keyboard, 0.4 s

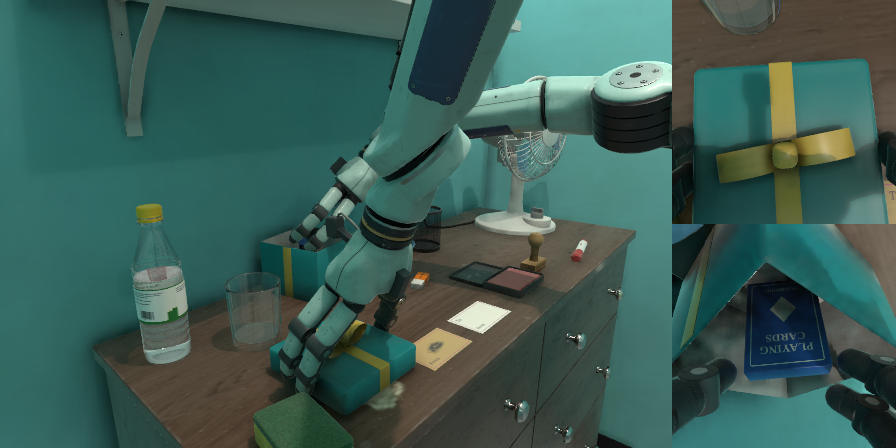R -65 230 789, -70 70 -15, 11 -11 -99, 72, tips 0 -48 177, 15 50 179, -15 44 178. L 3 299 502, -27 93 26, 71 0 71, 133, tips 0 80 178, 15 -76 178, -15 -76 179. Camera 334, -1 26 97, 100 2 0

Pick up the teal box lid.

R> d11 r31 s4 i1 e3 j1 z12 thumb 0 -7 0 index 0 5 0 middle 0 8 0 L> a4 r41 s4 x15
